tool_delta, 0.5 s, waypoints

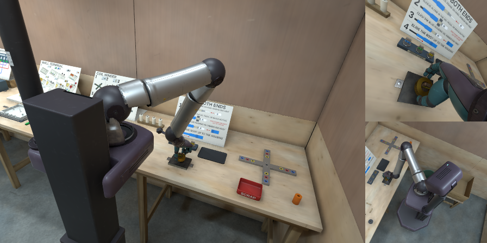R 38 738 915, -2 100 2, 55 0 84, 58, tips 15 10 124, 24 83 125, 6 83 126, -10 40 66, -21 39 59. Base. Camera 786, 3 50 87, 100 -7 0

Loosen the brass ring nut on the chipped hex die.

R497498501499498637499t500501500i500500500m500500500r500500500l500500500 B500500500
